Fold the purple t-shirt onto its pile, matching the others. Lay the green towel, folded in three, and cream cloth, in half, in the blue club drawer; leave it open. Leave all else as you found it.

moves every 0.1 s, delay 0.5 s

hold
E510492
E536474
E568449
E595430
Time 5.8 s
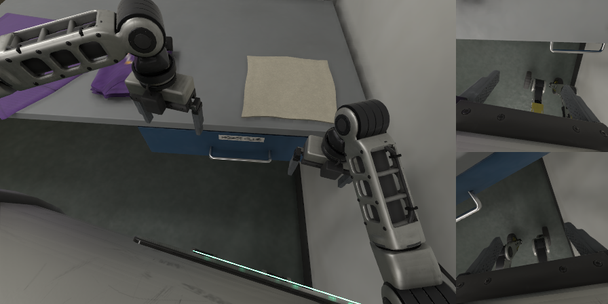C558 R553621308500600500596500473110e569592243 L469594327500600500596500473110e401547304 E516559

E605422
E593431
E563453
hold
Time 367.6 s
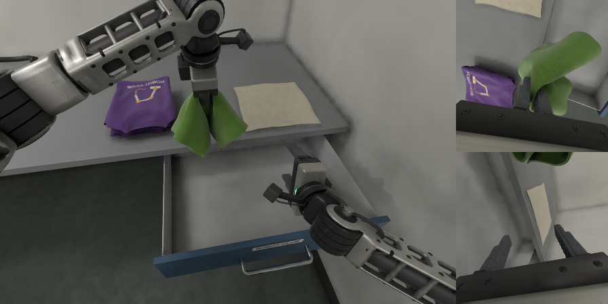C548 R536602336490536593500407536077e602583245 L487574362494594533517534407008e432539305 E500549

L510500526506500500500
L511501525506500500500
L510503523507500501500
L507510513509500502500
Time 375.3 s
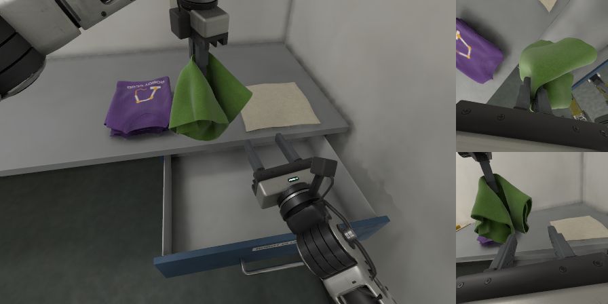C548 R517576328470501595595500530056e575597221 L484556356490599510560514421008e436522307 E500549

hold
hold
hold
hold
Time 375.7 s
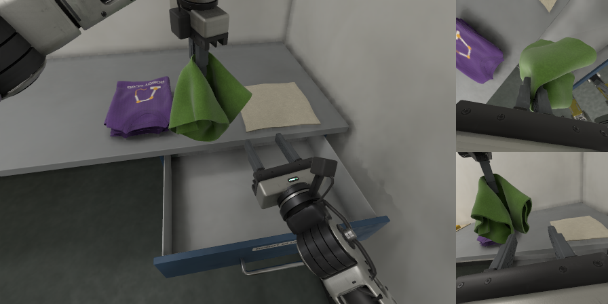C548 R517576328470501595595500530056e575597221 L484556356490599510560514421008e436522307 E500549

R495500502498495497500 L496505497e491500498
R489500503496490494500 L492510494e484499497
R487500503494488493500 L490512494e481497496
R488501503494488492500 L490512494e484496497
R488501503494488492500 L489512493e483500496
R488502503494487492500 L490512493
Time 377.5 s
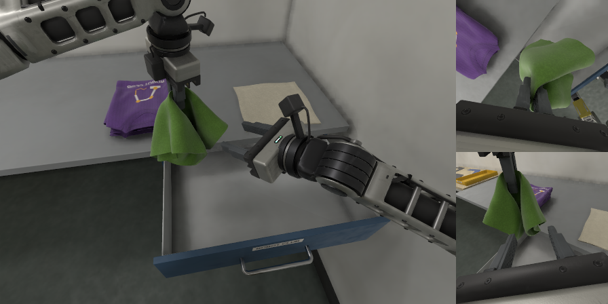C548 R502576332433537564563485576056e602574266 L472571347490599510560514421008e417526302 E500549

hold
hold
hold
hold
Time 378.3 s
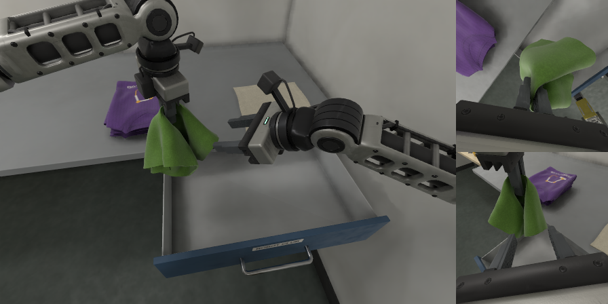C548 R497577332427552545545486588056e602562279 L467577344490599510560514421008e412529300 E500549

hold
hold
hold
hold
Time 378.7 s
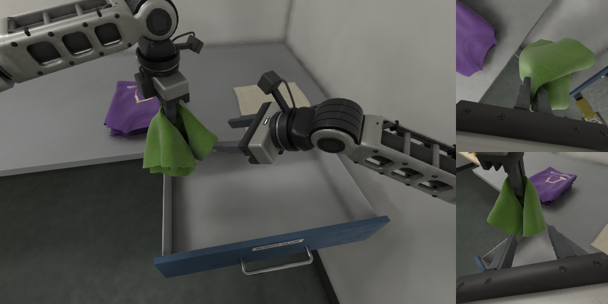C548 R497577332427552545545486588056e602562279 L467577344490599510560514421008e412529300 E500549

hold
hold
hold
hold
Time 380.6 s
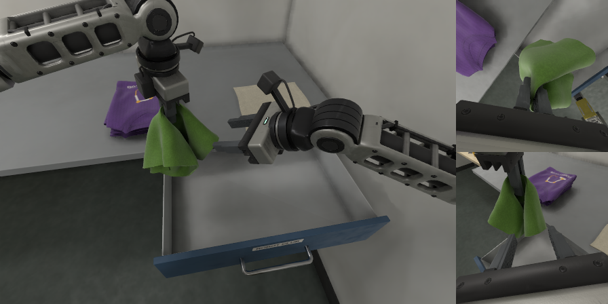C548 R496577333427552545545486588064e601563279 L467577344490599510560514421008e412529300 E500549

R484511510
R490507506
hold
hold
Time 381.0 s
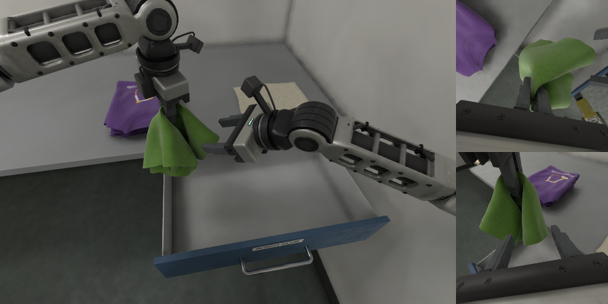C548 R490582337427552545545486588066e595566282 L467577344490599510560514421008e412529300 E500549

R501500500
R500500501500500500467
hold
R500500500
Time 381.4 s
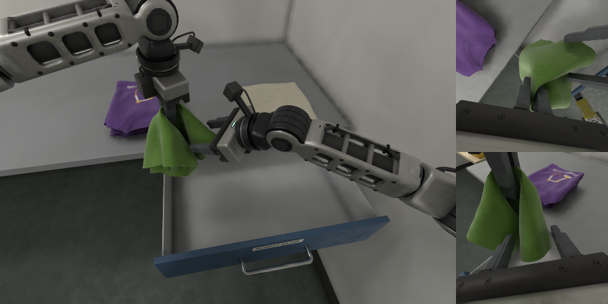C548 R483586341427552545545486588066e588568285 L467577344490599510560514421008e412529300 E500549

hold
R500500500500500500490
R500500500500500500490
R500500500500500500490
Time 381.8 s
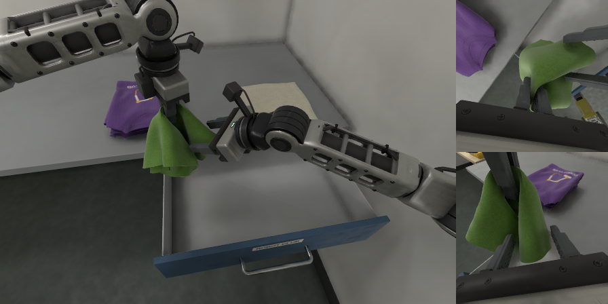C548 R483587342427552545545486588049e588568285 L467577344490599510560514421008e412529300 E500549

R500500500500500500490
R500500500500500500493
R500500500500500500493
R500500500500500500494
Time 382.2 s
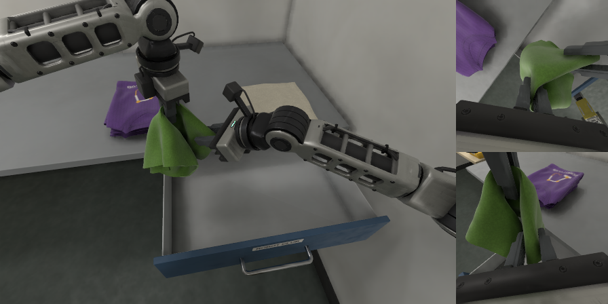C548 R483587342427552545545486588023e588568285 L467577344490599510560514421008e412529300 E500549

R500500500500500500494
hold
hold
hold
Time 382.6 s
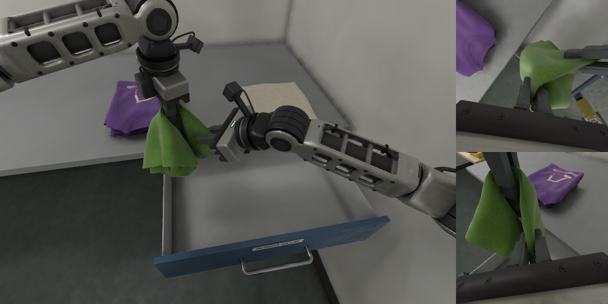C548 R483587342427552545545486588011e588568285 L467577344490599510560514421008e412529300 E500549

hold
R505497503502497496500 L503499502503503501500
R509494507505494491500 L506499504505506502500
R511493509505493489500 L508499505506507502500
R511494509505493490500 L508500505507507502500
R511494509505493490500 L508499505507508502500
R511494509505493489500 L508499506507508503500
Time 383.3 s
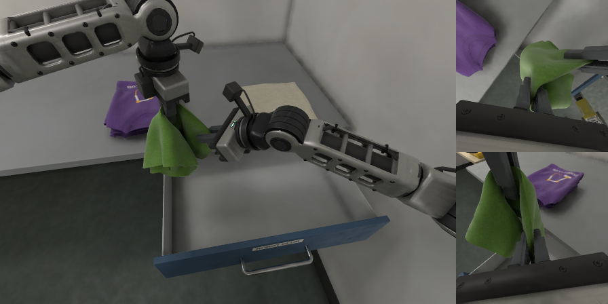C548 R483587342427552545545486588009e588568285 L467577344490599510560514421008e412529300 E500549

R511493509505492489500 L508499506507508503500
R511493509505492490500 L507499505507508503500
R511493509506493490500 L508499505507508503500
R511493509506493489500 L508499505507508503500
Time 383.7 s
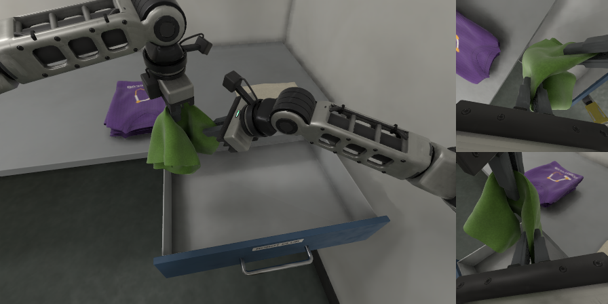C548 R488584345431559542532473591009e590559290 L470577346488597521550524417008e414529301 E500549

R511494509505493489500 L508499505507508503500
R510494509505493490500 L508498505507508502500
R511493509505493490500 L508498505506508502500
R511493509505492489500 L508499505506507503500
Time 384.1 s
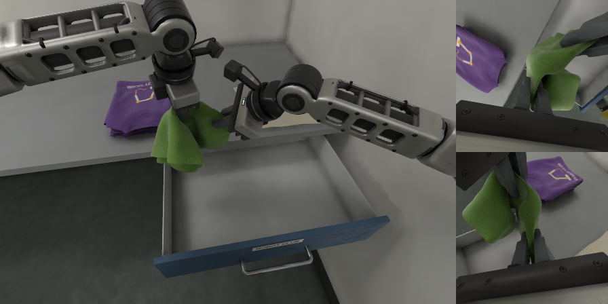C548 R493581349436566539517462591009e591552293 L473576349488594532539534415008e415528301 E500549

R511493510505492489500 L508499505507507503500
R510494509505493490500 L508499505507507503500
R507496505503496494500 L505499503504505502500
hold
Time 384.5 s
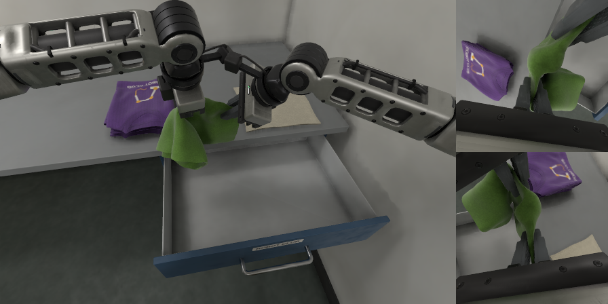C548 R497579353442572539503454589008e591548295 L477576351488590541529543414007e416528302 E500549

hold
R500500501501500500500 L499500500
hold
R500500500
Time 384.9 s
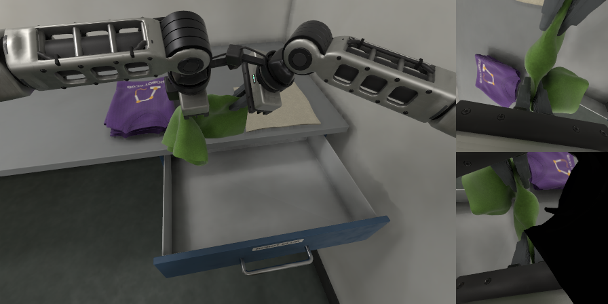C548 R502576357450577538485448584008e590542297 L480576353489586551519552416007e417528302 E500549

hold
L500501500
R500505500e500502500 L500505500e499503500
R500512500e500509500 L500512500e499509500
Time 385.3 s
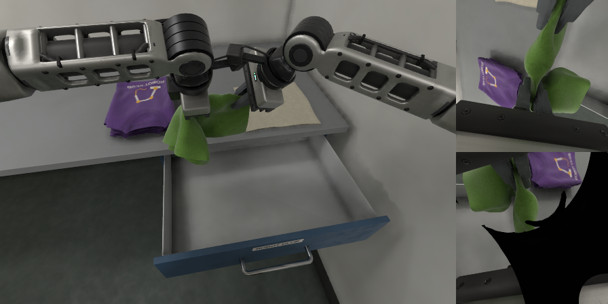C548 R503575358451578539483447583008e590542297 L480576353490585551517552417007e418528302 E500549

R500520500e500517500 L500519500e499516500
R500523500e500521500 L500522500e499520500
R500522500e500521500 L500521500e499520500
R500521500e500520500 L500521500e500520500
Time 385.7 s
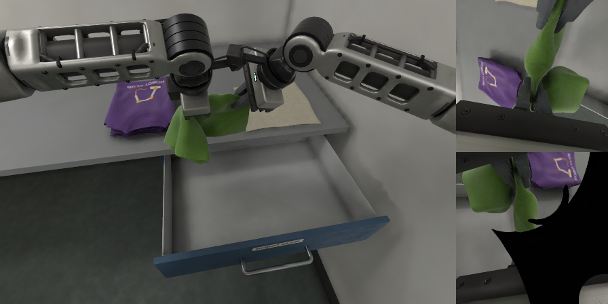C548 R503575357451578539484447583008e590542297 L480576353490585551517552417007e418528302 E500549

R500520500e500520500 L500520500e500520500
R500520500e500520500 L500520500e500520500
R500518499e500519500 L500518500e499519500
R500518499e500519500 L500518500e500519500
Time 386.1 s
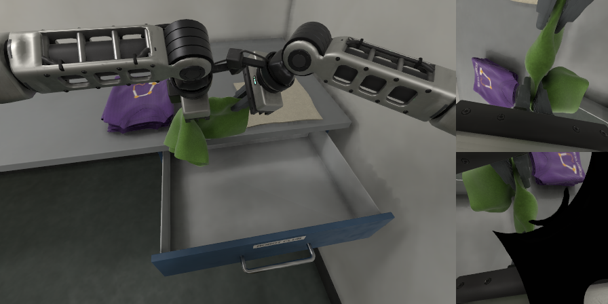C548 R502577357451578539484447583008e590543297 L480577353490585551517552417007e418529302 E500549

R501518500e500519500 L500518500e500519500
R500516500e500517501 L500515500e500517500
R500508500e500511501 L500508500e499511500
hold
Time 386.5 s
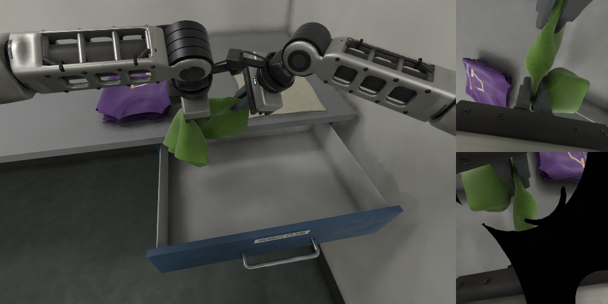C548 R502577358451578539484447583008e590542297 L480578353490585551517552417007e418528302 E500549

R500499500
hold
hold
hold
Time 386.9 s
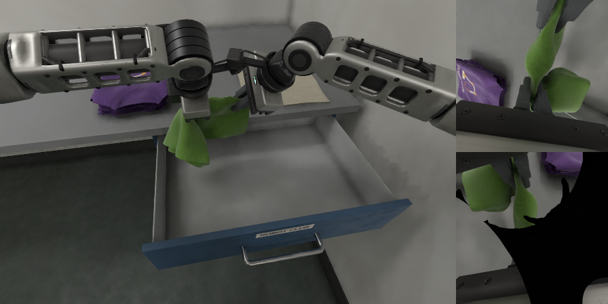C548 R502576357451578539484447584008e590542297 L480577353490585551517552416007e417528302 E500549

hold
hold
hold
hold
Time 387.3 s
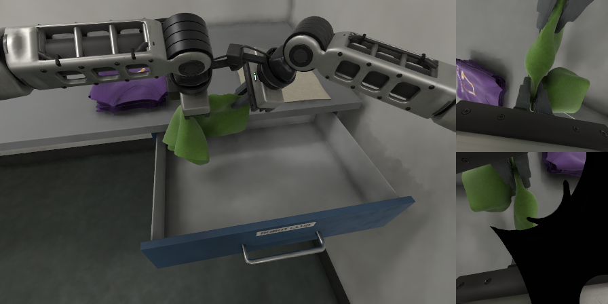C548 R502575357451578539484447583008e590541297 L480576353490585551517552417007e417527302 E500549

hold
hold
hold
R500501501 L500501501
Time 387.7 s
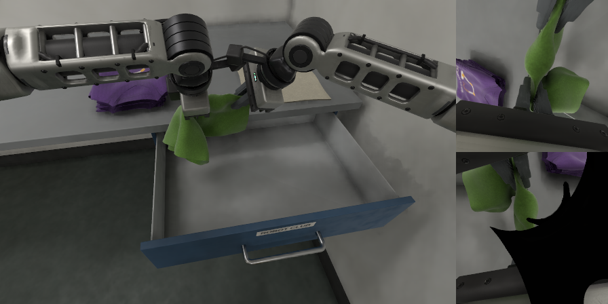C548 R502575357451578539484447583008e590541297 L480576353490585551517552417007e417527302 E500549

R499507503 L498507503
R497515505 L497515505
R496518506 L496518507
R495518506 L496518507
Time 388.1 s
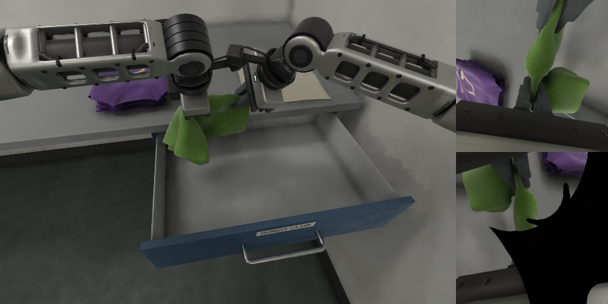C548 R502575357451578539484447583008e590541297 L480576353490585551517552417007e417527302 E500549

R496518506 L496518507
R496518506 L496518506
R497520506 L497519506
R498522506 L498522506
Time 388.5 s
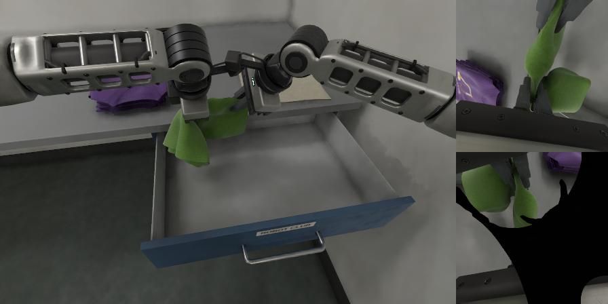C548 R501580359451578539484448584008e588544298 L479581355490585551517552416007e417530302 E500549

R499523506 L500523506
R500522505 L500522505
R505521503 L504521503
R510521501 L510520501
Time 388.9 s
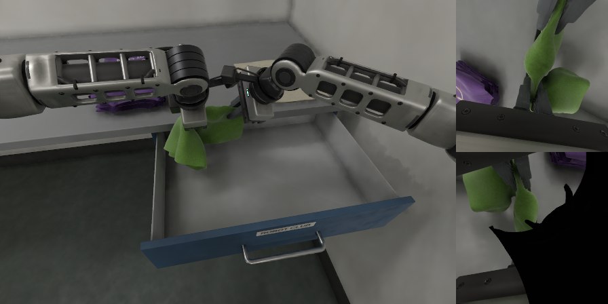C548 R500587362451578539483448584008e586546298 L478588358490585551517552417007e417533302 E500549

R512520500 L512520500
R511518500 L511518500e512508502
R507511500 L507511500e506503501
Le503500501
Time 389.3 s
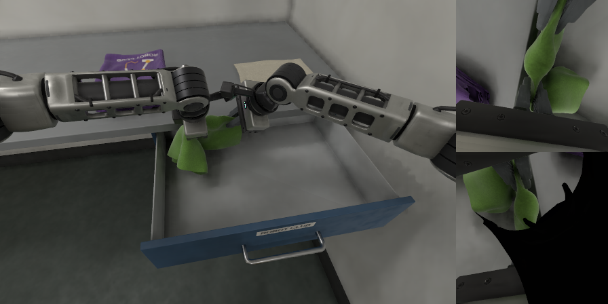C548 R500598364451578539483447583008e583552297 L478599360490585551517552416007e420539302 E500549

hold
L499500500
hold
L500500500
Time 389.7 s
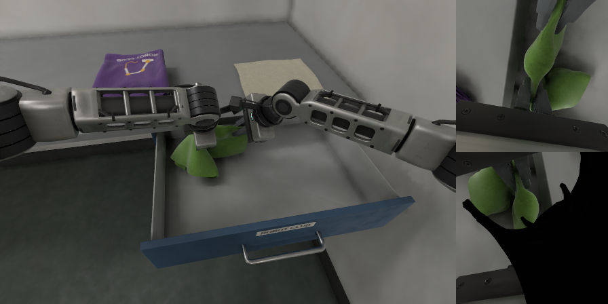C548 R504605364451578539484448584008e585554295 L482606360490585551517552416007e424542302 E500549

hold
hold
hold
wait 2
R505505498 L505505498
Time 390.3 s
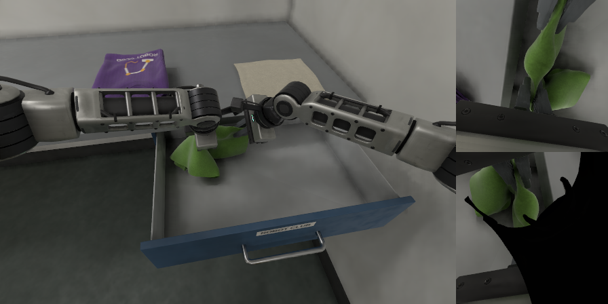C548 R504605364451578539484447583008e585555295 L482606360490585551517552417007e424542303 E500549

R511510496 L511510496501501500500
R514512494 L513512494
R512511494501499500500 L513511494501500501500
R512511495 L512511494501500501500
R513512495501500500500 L513511494
R513512494501500500500 L512511495502501500500
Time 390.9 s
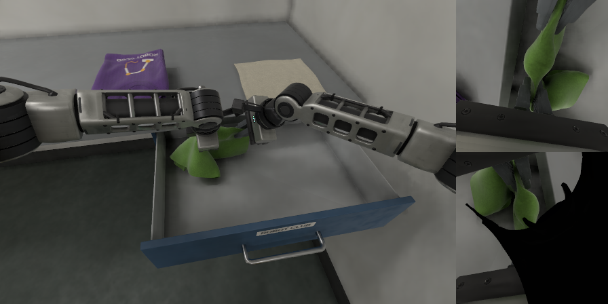C548 R506607364451578539484447583008e586555295 L484607360490585551517552417007e425543303 E500549

R513511494 L513511495
R513511494501500500500e510500493 L513511494
R513510494 L514510493501500501500
R514509494501500500500 L513509494
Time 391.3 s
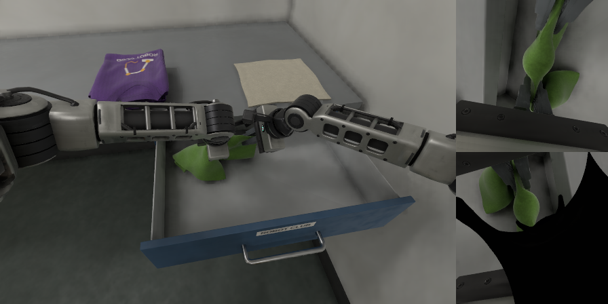C548 R511612361450577540483447583008e590557291 L489612357489585552516553417007e430546303 E500549

R513509494 L513509494
R513510494 L513510494501500500500
R514509494501499500500 L514509494
R514509493 L514509494
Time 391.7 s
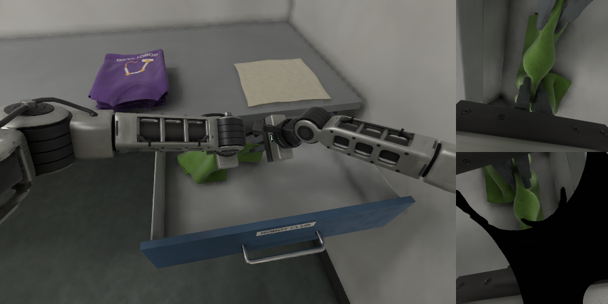C548 R518617359450577541484445582008e596558287 L496618354490584554516555418007e436551303 E500549

R513509494501500500500 L513509494501500500500
R508506497 L507505496
hold
R500500500 L500500500
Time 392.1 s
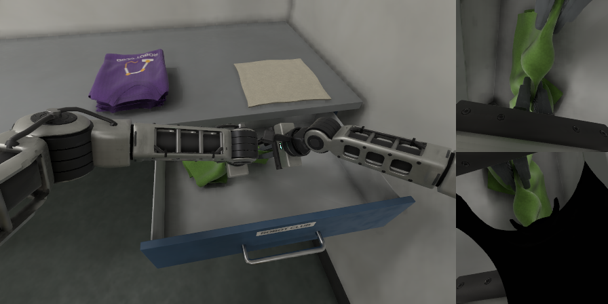C548 R523621356450576541484445582008e598559284 L501621352489583555516556419007e441553302 E500549

hold
hold
hold
R501500498 L501501499e502497501
